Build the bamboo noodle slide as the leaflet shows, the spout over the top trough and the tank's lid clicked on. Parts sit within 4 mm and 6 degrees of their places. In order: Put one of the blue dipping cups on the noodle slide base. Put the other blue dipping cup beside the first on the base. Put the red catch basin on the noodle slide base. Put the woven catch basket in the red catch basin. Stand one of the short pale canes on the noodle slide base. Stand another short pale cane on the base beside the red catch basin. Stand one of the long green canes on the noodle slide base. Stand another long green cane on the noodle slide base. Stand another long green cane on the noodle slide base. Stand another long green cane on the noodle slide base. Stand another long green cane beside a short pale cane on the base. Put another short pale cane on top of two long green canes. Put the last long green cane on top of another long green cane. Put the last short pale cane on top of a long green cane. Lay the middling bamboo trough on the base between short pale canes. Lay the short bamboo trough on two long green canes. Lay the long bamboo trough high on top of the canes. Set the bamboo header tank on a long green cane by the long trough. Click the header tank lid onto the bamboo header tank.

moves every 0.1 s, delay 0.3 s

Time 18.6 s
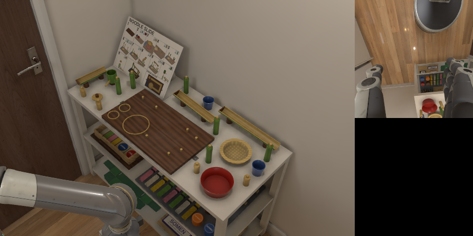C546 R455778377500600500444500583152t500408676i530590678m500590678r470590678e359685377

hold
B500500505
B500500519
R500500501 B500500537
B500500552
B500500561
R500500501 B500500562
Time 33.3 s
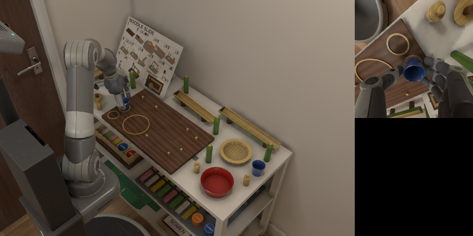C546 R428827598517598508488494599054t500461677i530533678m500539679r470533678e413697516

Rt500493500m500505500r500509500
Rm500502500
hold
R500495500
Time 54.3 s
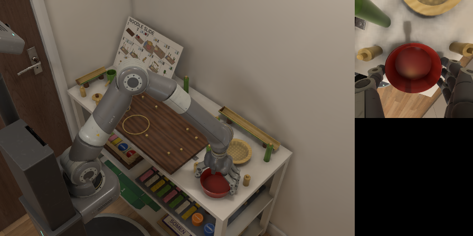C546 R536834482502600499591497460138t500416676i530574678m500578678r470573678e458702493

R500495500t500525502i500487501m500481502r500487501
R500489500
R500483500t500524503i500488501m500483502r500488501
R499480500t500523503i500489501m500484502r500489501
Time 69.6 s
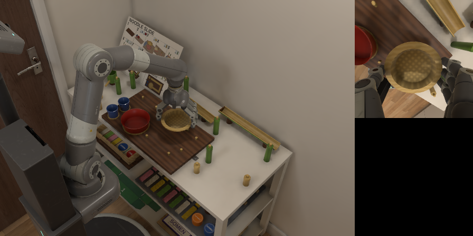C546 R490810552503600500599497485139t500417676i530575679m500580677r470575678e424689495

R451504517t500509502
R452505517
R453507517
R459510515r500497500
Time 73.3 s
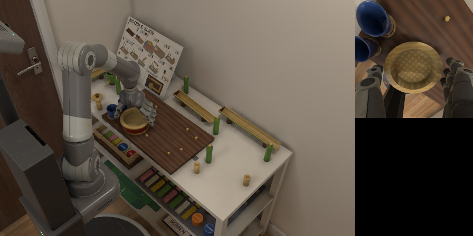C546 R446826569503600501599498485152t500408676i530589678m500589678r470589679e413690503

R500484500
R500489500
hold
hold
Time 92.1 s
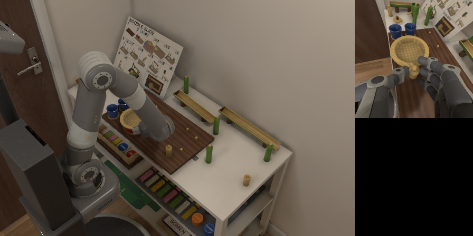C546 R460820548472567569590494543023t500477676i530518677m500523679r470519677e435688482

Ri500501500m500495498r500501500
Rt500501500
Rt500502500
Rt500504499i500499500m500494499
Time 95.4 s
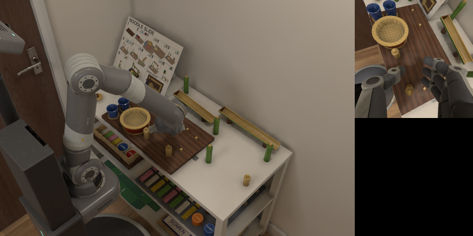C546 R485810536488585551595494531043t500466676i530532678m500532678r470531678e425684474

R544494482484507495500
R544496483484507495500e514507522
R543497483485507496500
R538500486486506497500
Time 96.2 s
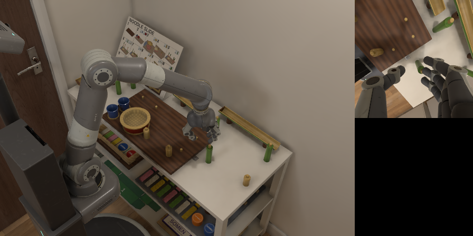C546 R524805518507599508599492513043t500466676i530532678m500532678r470532678e437690489

hold
hold
hold
R500507501
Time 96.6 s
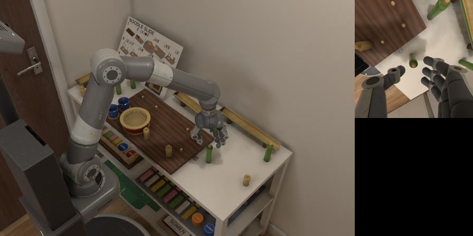C546 R529808516508600501599492511043t500466676i530532678m500532678r470532678e440692492

R501515500
R501522500
R500524500
R499520499
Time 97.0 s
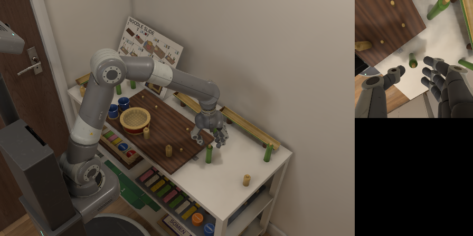C546 R529809516509600501599491511043t500466676i530532678m500532678r470532678e440692492

R499514499
R500510500
R500509501
hold
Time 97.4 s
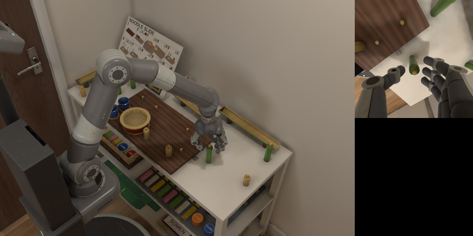C546 R530818516508600501599492511043t500466676i530532678m500532678r470532678e444695495

hold
R500500499
hold
R500500500
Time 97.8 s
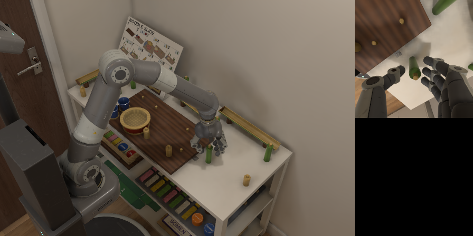C546 R530822516508600501599492511043t500466676i530532678m500532678r470532678e445696496

hold
Rt500509500i500492501m500491500r500493501
Rt500503499i500499500m500499500r500500501
Rt500510497i500495499m500495499r500496499
Rt500506500i500494500m500494500r500494500
Rt500504501i500495500m500495500r500495500
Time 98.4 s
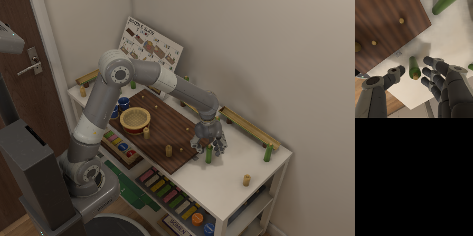C546 R529822516508600501599491511040t500467676i530531678m500531678r470531678e446696496

Rt500502501i500496500m500495500r500496500
Ri500499500m500499500r500499500
Rt500509497i500496499m500495499r500496499
Rt500515494i500493497m500492497r500493497
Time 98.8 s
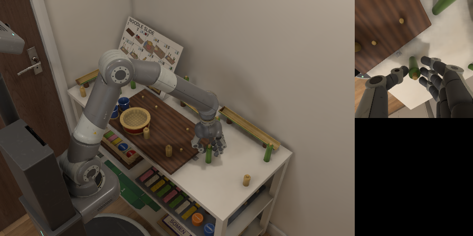C546 R529822516508600501599491511026t500475676i530524678m500524678r470525678e445696496

hold
R500497500t500511496i500494499m500489497r500494499
R500493500t500508498i500498500m500487496r500498500
R500487500t500506498
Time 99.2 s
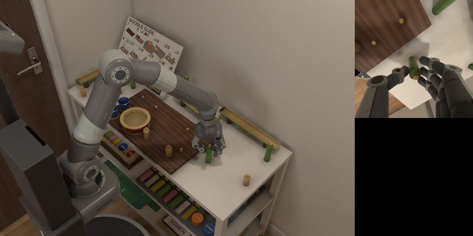C546 R529822516508600501599491511023t500478675i530520677m500524678r470521677e445696496

R500482500t500506499m500488497
R500480500t500505499i500501501m500489498r500501501
R500482500t500504499m500490498
R500488500t500503499i500502501m500491498r500502501
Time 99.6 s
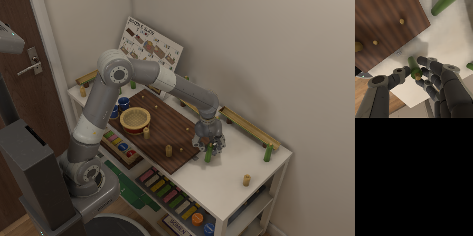C546 R529818516509600501599491511023t500480674i530516676m500526679r470516676e443694494

R500495500t500502500m500492498
Rt500501500i500502501r500502501
Rt500501500i500502501m500493498r500502501
Rt500501500i500502501m500494498r500502501
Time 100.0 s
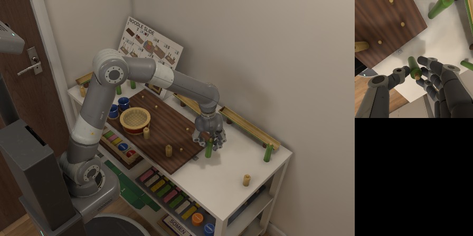C546 R529812516509600501599491511023t500479675i530517677m500525679r470517677e441693493

R498499504t500500499i500502500m500495498r500502500
R494498513i500502500r500502500
R489496524t500501499m500496499
R485495532t500503499m500496499
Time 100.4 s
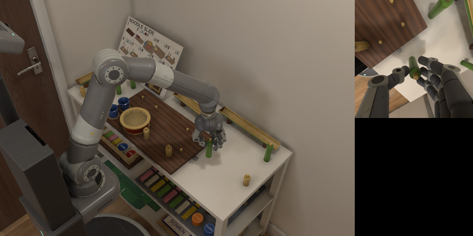C546 R529812516508600501599491511024t500477676i530519678m500524679r470519678e441693493

R484496536t500507499i500498500m500495499r500498500
R483497539t500509497i500497499m500493498r500497499
R483498537
R485500531t500506498
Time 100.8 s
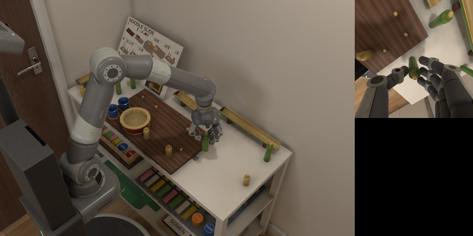C546 R525810525508600501599491511024t500475676i530521678m500523678r470521678e439692495

R490503522t500504499m500493498
R494506514
R497505507
Rt500503499i500501500r500501500
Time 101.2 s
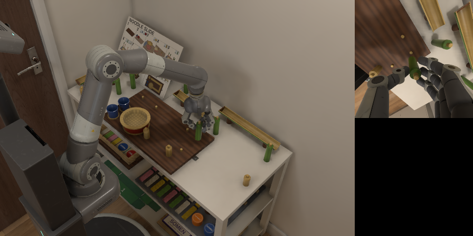C546 R518810542509600501599491511023t500478675i530518677m500524679r470518677e436694501

hold
Rm500494498
Rm500493498
Rt500504499
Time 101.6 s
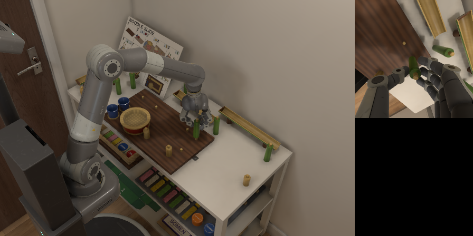C546 R517811545509600501599491511023t500477676i530519677m500524679r470519677e436694502

Rm500492498
R500501500i500499500r500499500
R500503500501500499500
R500505500m500493498
R500506500500500499500
R500507500i500501501r500501501
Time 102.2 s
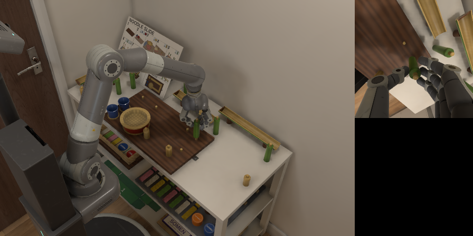C546 R517812545509600501599491511023t500477676i530518677m500523679r470519677e436694502

R500507500t500504499m500494499
R500507499
R500507499t500503499
R500505500t500502499m500494498
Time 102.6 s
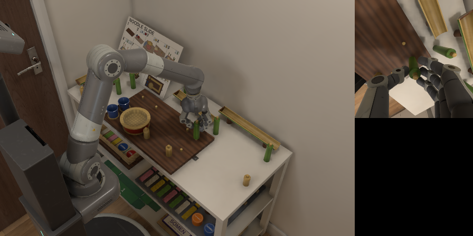C546 R517815545510600502599490511023t500477676i530519677m500523679r470519677e436695503

Ri500501500m500495498r500501500
Rt500502500
hold
Rt500503499m500495499
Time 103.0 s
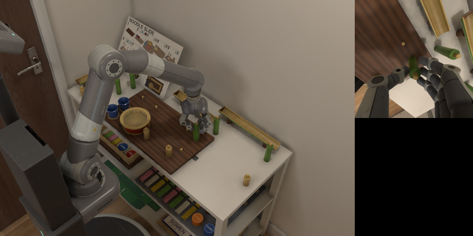C546 R517817545510600502599490511024t500476676i530519678m500523679r470520678e437695503

Rt500502499m500497499
Rt500500499m500500501
R500499500t500498500i500501500m500501500r500501500
Rt500497500i500503500m500503500r500503500
R500496500t500496500i500505500m500504499r500505500
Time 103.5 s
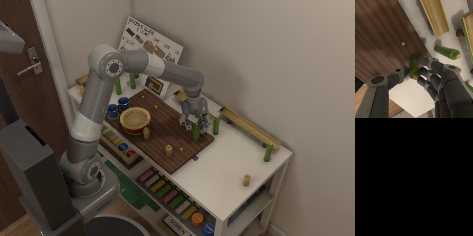C546 R517817545510600502599490511024t500476676i530520678m500524679r470520678e437695503

R500491500t500492500i500509500m500507499r500509500
R500483500t500492500i500509500r500509500
R501475500i500507500
R505471503500498500500
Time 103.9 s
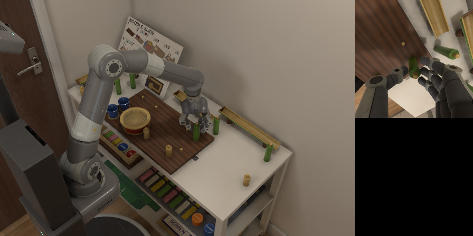C546 R517815545510599502599490511033t500472676i530525678m500528678r470525678e436695502

R512471507500496500500
R521476512500494501500
R530484518499491501500
R535493521499489500500
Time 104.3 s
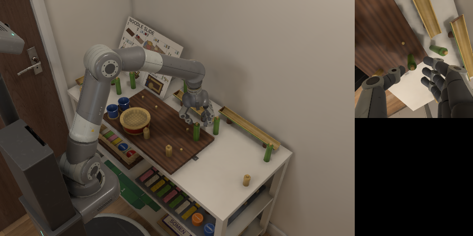C546 R520803546510599502599490514043t500466676i530531678m500532678r470532678e435693500

R537501522500489500500
R532509518500490500500
R524517513500492500500
R514520509500495500500
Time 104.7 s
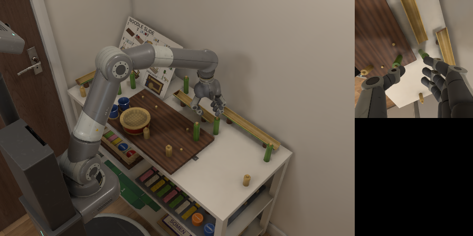C546 R534799554509600503595491529043t500466676i530532678m500532678r470532678e446701506

R507517504e506510508
R502512501
R500504500501500499500
hold
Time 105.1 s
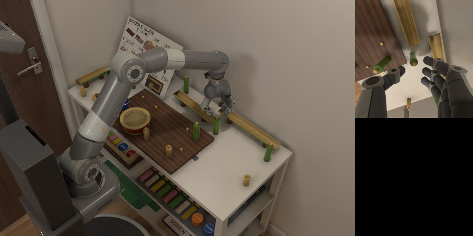C546 R541806558507600502593492536043t500466676i530532678m500532678r470532678e453707510

R500500500
hold
R500504500
R500511499
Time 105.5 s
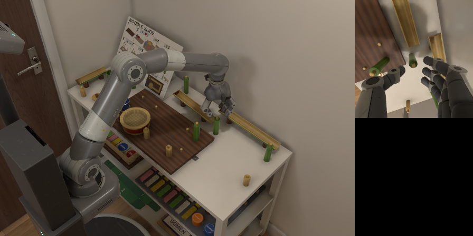C546 R541808558508600503593491536043t500466676i530532678m500532678r470532678e453708511

R500518499
R500522500
R500522500
R500517499
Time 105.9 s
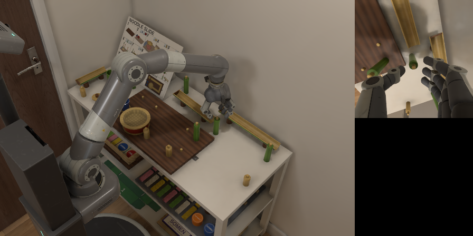C546 R542812558508600503593491536043t500466676i530532678m500532678r470532678e454709512

R500513499
R500510500
R500507501
hold
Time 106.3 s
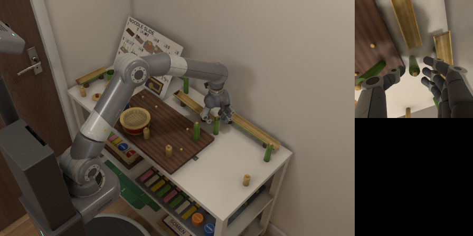C546 R541820558508600503593491536043t500466676i530532678m500532678r470532678e456712514

hold
hold
hold
Rt500509500i500492500m500492500r500492500
Rt500503500i500499500m500499500r500499500
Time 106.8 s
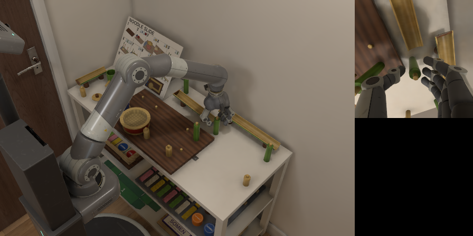C546 R541822558508600503593491536043t500466676i530532678m500532678r470532678e456712514

Rt500510497i500496499m500495499r500496499
Rt500505500i500495500m500495500r500495500
Ri500496500m500495500r500496500
Rt500502501i500497500m500496500r500496500
Rt500503500i500496500m500496500r500496500
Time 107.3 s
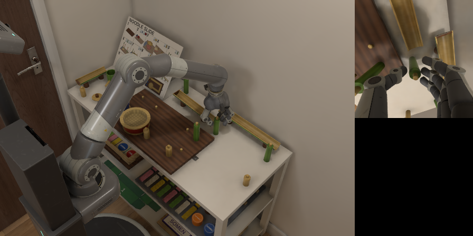C546 R541822558508600503593491536032t500472675i530528677m500528678r470528677e456712514

Rt500506498i500497499m500497499r500497499
Rt500513495i500494498m500493498r500495498
Rt500516494i500493498m500491497r500494498
R500498499t500513495i500495499
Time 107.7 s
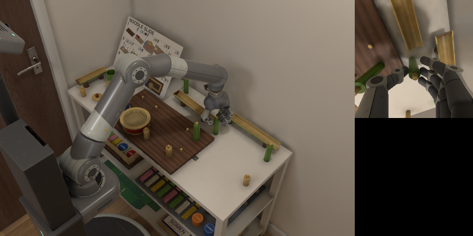C546 R541822558508600503593491536025t500475676i530523678m500524678r470522678e456712514

R500493499t500510497m500487497
R500486500t500507498i500499500m500485496
R500481501t500506499m500487497
R500481500t500505499i500501501m500489497r500500501
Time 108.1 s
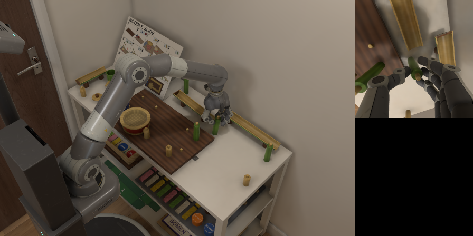C546 R541821558508600503593491536022t500481674i530516676m500527679r470517676e456712514

R500483500t500504499m500490497r500501501
R500488500t500503499i500502501m500491497r500502501
R500494500t500502500i500502501m500492498r500502501
Rt500501500i500503501r500503501
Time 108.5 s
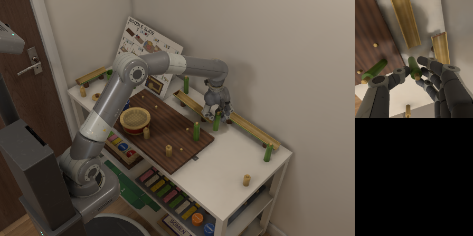C546 R541813558508600503593491536023t500479675i530517676m500526679r470517676e454709512

hold
Rt500501499m500494498
R495500500t500501499i500502500r500502500
R485498499
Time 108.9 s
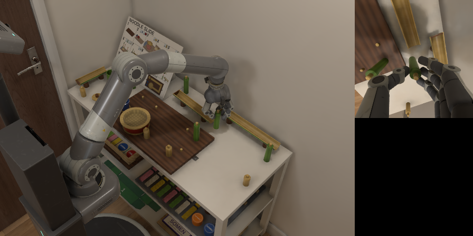C546 R541811558508600503593491536024t500477676i530519677m500524679r470519677e454709512

R472496499t500503499r500501500
R463494499t500506499i500499500m500494499r500499500
R457495500t500508497i500497499m500493498r500497499
R454496500
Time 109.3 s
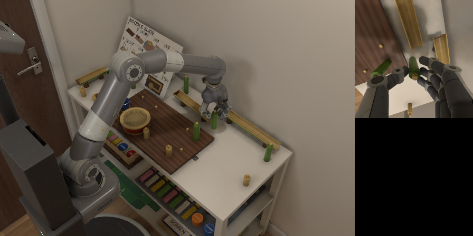C546 R537811558508600503593491536024t500476676i530521677m500523678r470521677e452707511

R456498499t500506498m500492498r500498500
R462500499t500505499
R472504500t500504499
R483506500m500492498r500501500
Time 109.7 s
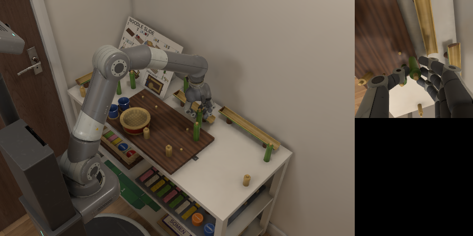C546 R516809558509600504593490536023t500478675i530519677m500524678r470518677e437696505

R492505500t500504499i500501501m500493498
R497503500t500503499m500494498
hold
Rr500501500
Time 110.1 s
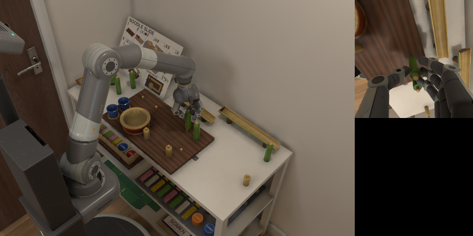C546 R507811558509600503593491536023t500478676i530519677m500524679r470519677e433694504

Rt500502499
Ri500501500
Rt500503499
Rt500504499i500500499m500494498
R500502500t500505498m500493498r500499500
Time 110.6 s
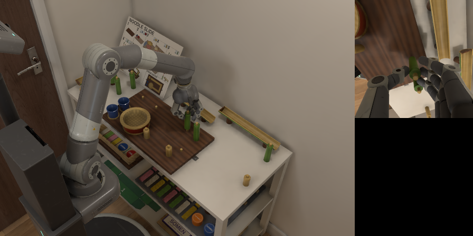C546 R507812558508600503593491536024t500477676i530520678m500524678r470520677e433694504

R500504500t500506498i500499500
R500506500i500499500
R501507500t500506498m500492498r500499500
R500507500
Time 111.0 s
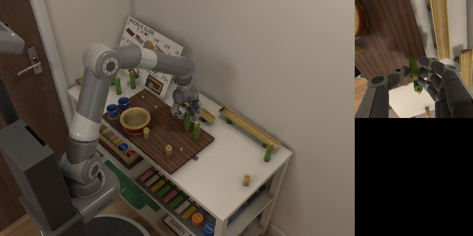C546 R507812559508600503593491536023t500477676i530520677m500524678r470519677e433695504

R500507500
R500507500
R500506500
hold
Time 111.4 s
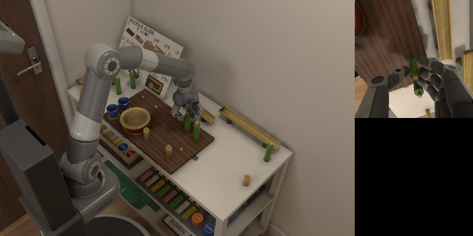C546 R507815559508600503593491536023t500477675i530519677m500524678r470518677e434695505

Rt500505499m500493498
Rr500501500
hold
Rt500502499m500496499
R500499500t500500499m500499500r500499500
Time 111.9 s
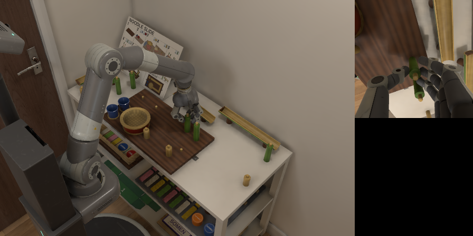C546 R507817559508600503593491536024t500477676i530519677m500524679r470519677e434696506

Rt500498500i500502500m500501500r500501500
R500498500t500497500i500503500m500503500r500503500
R500495500t500496500i500505500m500504500r500505500
R500489500t500492500i500509501m500508500r500509501
R500481500t500492500i500509501m500506500r500510501
R498472501i500508501
R491470507
